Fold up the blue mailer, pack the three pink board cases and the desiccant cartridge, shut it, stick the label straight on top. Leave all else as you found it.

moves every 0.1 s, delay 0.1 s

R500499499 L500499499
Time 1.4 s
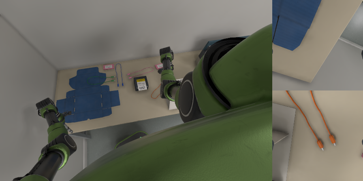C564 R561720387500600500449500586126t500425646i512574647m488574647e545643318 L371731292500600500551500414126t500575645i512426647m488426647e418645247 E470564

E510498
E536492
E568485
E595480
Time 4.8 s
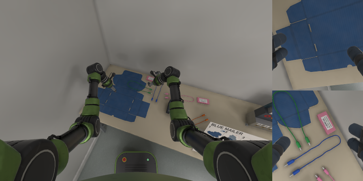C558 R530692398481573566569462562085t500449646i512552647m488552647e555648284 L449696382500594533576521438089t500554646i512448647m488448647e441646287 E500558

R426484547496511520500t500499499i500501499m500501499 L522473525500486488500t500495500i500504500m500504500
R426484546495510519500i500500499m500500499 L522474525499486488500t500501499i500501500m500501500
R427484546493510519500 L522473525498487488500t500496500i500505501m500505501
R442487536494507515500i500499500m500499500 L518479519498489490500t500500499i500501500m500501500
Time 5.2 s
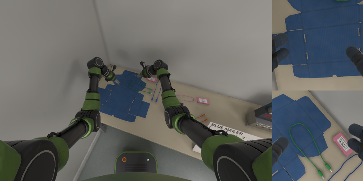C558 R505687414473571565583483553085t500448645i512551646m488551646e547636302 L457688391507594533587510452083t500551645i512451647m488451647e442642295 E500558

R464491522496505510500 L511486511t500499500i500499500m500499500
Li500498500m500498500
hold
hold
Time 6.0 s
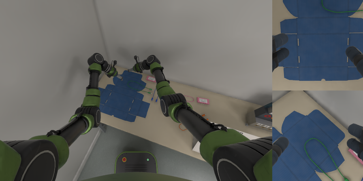C558 R495685420470571564586492550085t500448645i512551646m488551646e543630309 L460684394511594532590504458083t500550645i512450647m488450647e442640297 E500558

R500502499e500500503 L500502499e500502502
R500506498e499504503 L501506498e500506502
R500512498e500511503 L501513498e500512502
R501519498e500517503 L501519498e500518502
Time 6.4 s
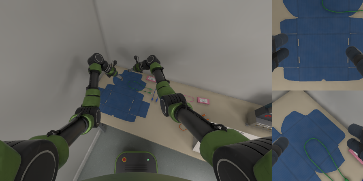C558 R495685420470571564586492550085t500448645i512551646m488551646e543629309 L460684394511594532590504458083t500550645i512450647m488450647e442640297 E500558

R501525498e500521504 L500525499e500523502
R501530499e500523504 L500531499e500526502
R500532499e499524505 L500533499e500527502
R500532499e499525504 L500533499e500528502
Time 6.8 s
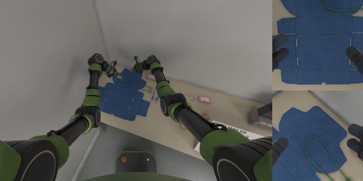C558 R495686420470571564586492550085t500448645i512551646m488551646e543629309 L460685394511594532590504458083t500550645i512450647m488450647e442640297 E500558

R500530498e499526504 L501530499e500528502
R501529498e500526503 L501529498e500528502
R501529498e500526503 L501528498e500528502
R501529498e500526503 L500529498e500528502
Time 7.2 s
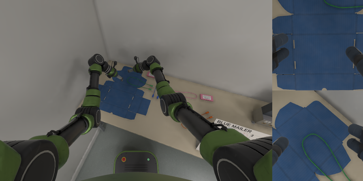C558 R495687420470571564586492550085t500448645i512551646m488551646e543629309 L460686394511594532590504458083t500550645i512450647m488450647e442640297 E500558

R500528498e500526503 L500528499e500528503
R500528498e500526503 L500529499e500527503
R500527498e500526503 L500527499e500527503
R501527498e500526503 L501527499e500527503
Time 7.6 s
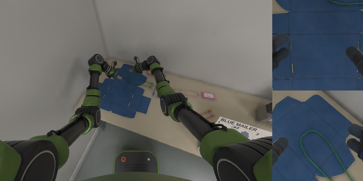C558 R495687420470571564586492550085t500448645i512551646m488551646e543629309 L460686394511594532590504458083t500550645i512450647m488450647e442640297 E500558

R501528498e500526503 L501527499e500527502
R501527499e500526503 L501527499e500527502
R500528499e500526503 L500528499e500528502
R500528499e499526503 L500528499e500528502
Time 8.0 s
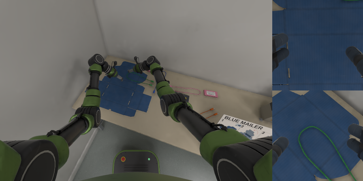C558 R495687420470571564586492550085t500448645i512551646m488551646e543629310 L460686394511594532590504458083t500550645i512450647m488450647e442640297 E500558

R500528498e500526503 L500528499e500528502
R500528498e500526503 L500528499e500527502
R501527498e500526503 L500527499e500527502
R501527499e500526503 L500528499e500527502
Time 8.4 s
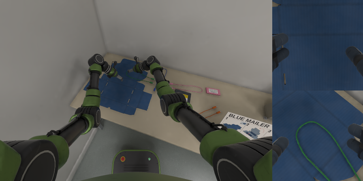C558 R495687420470571564586492550085t500448645i512551646m488551646e543629310 L460686394511594532590504458083t500550645i512450647m488450647e442640297 E500558

R501528499e500526503 L501528499e500528502
R500528499e500526503 L501528499e500528502
R500528499e500527503 L501528499e500528502
R500526498e500528502 L500526499e500528502
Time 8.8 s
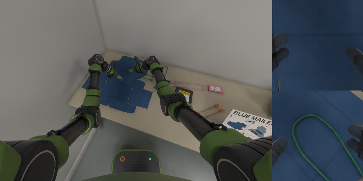C558 R495687420470571564586492550085t500448645i512551646m488551646e543629310 L460686394511594532590504458083t500550645i512450647m488450647e442640297 E500558

R500522498e500528501 L500523499e500528502
R501518498e500524501 L500518499e500523502
R500512499e500515502 L500512499e500516502
hold
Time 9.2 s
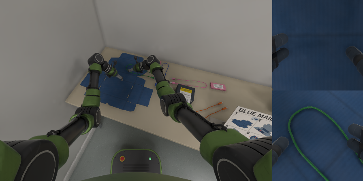C558 R495685420470571564586492550085t500448645i512551646m488551646e543629309 L460684394511594532590504458083t500550645i512450647m488450647e442640297 E500558

hold
hold
R501499498
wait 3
R500500498 L501500499
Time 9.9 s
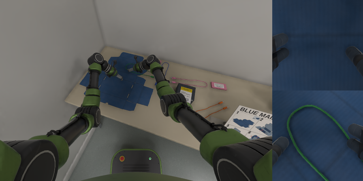C558 R495685420470571564586492550085t500448645i512551646m488551646e543629309 L460684394511594532590504458083t500550645i512450647m488450647e442640297 E500558

R500502498 L500502498
R500505497 L500505498
R500506496 L500507498500501500500
R500507496 L500507499
R500506496 L500507499
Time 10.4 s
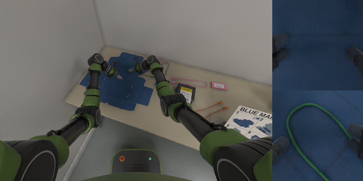C558 R495687420470571564586492550085t500448645i512551646m488551646e543630309 L460686394511594532590504457083t500550645i512450647m488450647e442640297 E500558

R500506497 L500506499
R500506497 L500507499
R500506498 L500507499
R500506498 L500507499
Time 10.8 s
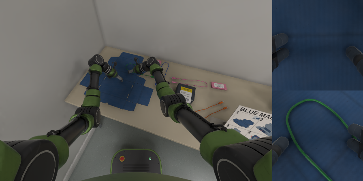C558 R495689419470571564586492550085t500448645i512551646m488551646e543630309 L460688394511594532590504457083t500550645i512450647m488450647e442640297 E500558

R501506499 L500506499
R501499499 L500497499
hold
hold
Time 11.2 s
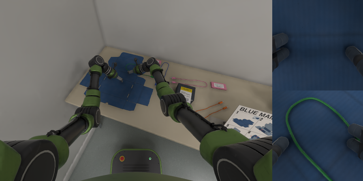C558 R495689420469570564586492550085t500448645i512551646m488551646e543629310 L459689394511594532590504457083t500550645i512450647m488450647e442640298 E500558

hold
L501498499
hold
L501500499
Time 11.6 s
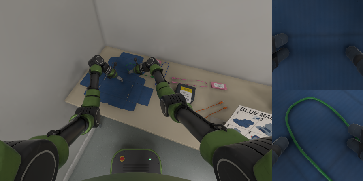C558 R495689419469571564586492550086t500448645i512551646m488551646e543630309 L460688394511594532590504457083t500550645i512450647m488450647e442640297 E500558

R500498498 L501503500
R501498500501499499500t500500501 L501504500
R502498504 L501504500
R504498508 L499503493
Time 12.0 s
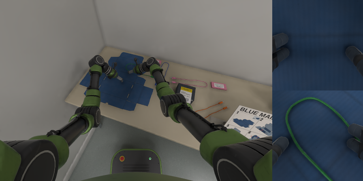C558 R495689420469571564586491551086t500448646i512551646m488551646e543629309 L460689394511594532590504457083t500550645i512450647m488450647e442640297 E500558

R505499511 L494504480
R504499510 L490504466t500501500
R503499506t500500499 L487504456
L487503452
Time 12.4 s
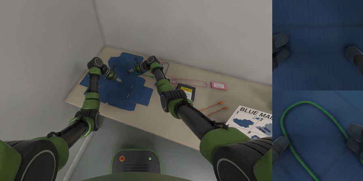C558 R496689423469571564586491551086t500448646i512551646m488551646e543625314 L458689387512594533590504457084t500551645i512450647m488450647e441644290 E500558

Rt500501499i500497500m500497500 L488504451m500501500
Rt500506500i500493500m500493500 L489504450
Ri500493500m500493500 L490504450
Rt500499500i500502500m500502500 L492504449
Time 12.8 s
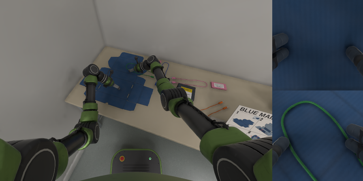C558 R497689423469571564586491551077t500452645i512546646m488546646e543624314 L454689373512594533590504457084t500551645i512450647m488450647e441651278 E500558

Ri500505500m500505500 L495504449
Rm500507500 L498504449m500502500
Rm500504500 L501504449
Rm500501500 L505504450t500500501
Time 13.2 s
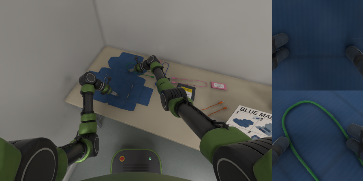C558 R497689423469571564586491551085t500448645i512550646m488552647e543624314 L453689359512594533590504457083t500551645i512450647m488450646e442655264 E500558

L510503451m500501500
L517504452
L523504455t500502500
L530504460
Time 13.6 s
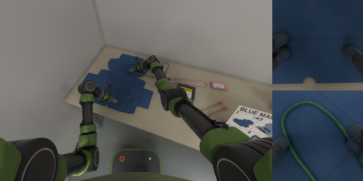C558 R497689423470571564586491551085t500448645i512550646m488552647e543624315 L457689345512594533590503457080t500548646i512450647m488451646e444657251 E500558

L535504466t500505500
L540504472500501501500m500500501
L544504478t500506500
L546504484t500507500
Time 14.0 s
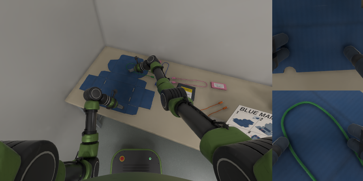C558 R497689424470571564586491551085t500448645i512550646m488552647e543624315 L468689337512594533590503457081t500548646i512450647m488450647e445657242 E500558

L548504490m500501500
L542504495t500507500
L529504497
L516504498t500506499
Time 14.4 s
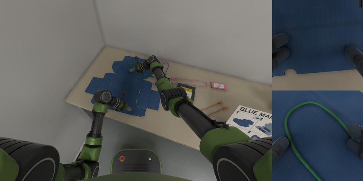C558 R497689424470571564586491551085t500448645i512550646m488552647e543624315 L481689335512594532590503457083t500551646i512450647m488451647e444657242 E500558

hold
hold
Lt500498500i500502500m500503500
Lt500492500i500505500m500507500
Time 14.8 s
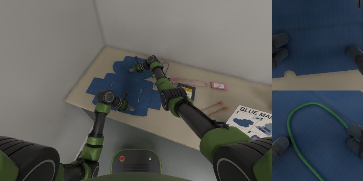C558 R497689424470571564586491551085t500448645i512550646m488552647e543624315 L483689335512594533590504457086t500553645i512451647m488449646e444657242 E500558

Lt500486500i500509500m500511500
Lt500487500i500507500
R501498498 Lt500493501i500502500m500506501
Lt500499501i500498500m500502501
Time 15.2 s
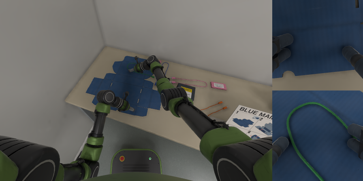C558 R497689424469571564586491551085t500448645i512550646m488552647e543624315 L483689334512594533590504456071t500544645i512458647m488453646e444657242 E500558

Lt500502501i500496500m500501501
Lt500503500i500496500m500500501
Lt500504500m500499500
Li500497500
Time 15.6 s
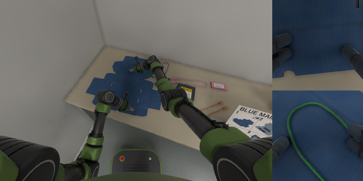C558 R497689423470571564586491551085t500448645i512550646m488552647e543625314 L483689335512594533590504456074t500545645i512453647m488454647e444657242 E500558

L500504499t500504500m500498500
hold
L500499499m500497500
L498493501500499501500t500504500i500499500
L487486515499490502500t500504500
R500499499 L472480532498478502500m500499500
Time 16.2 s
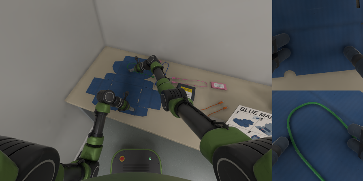C558 R497689423470571564586491551085t500448645i512550646m488552647e543625314 L482688335511594532591504458079t500549645i512452647m488452647e444657242 E500558

L458481547497471502500
L450484555497469502500t500499500
L446489558497471502500t500499500i500501500m500501500
L445491559498473502500
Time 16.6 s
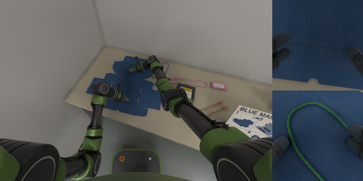C558 R497689423470571564586491551085t500448645i512550646m488552647e543625314 L468683351499595530599505487080t500549645i512452647m488452647e445656254 E500558

L444494559498474502500t500496500i500502500m500503500
L444496558499475501500t500499500m500502500
L443498559499475501500m500501500
L443500559499475501500i500501500m500501500
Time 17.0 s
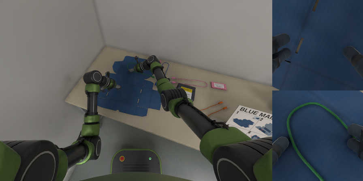C558 R497689423470571564586491551085t500448645i512550646m488552647e543625314 L450682369490596526599506514076t500547645i512453647m488454647e443653269 E500558

L443503559499474501500
L445505558500472501500t500499500i500502500m500502500
L449510553501467500500t500495500i500503500m500503500
L455514546502463500500t500499500i500502500m500501500
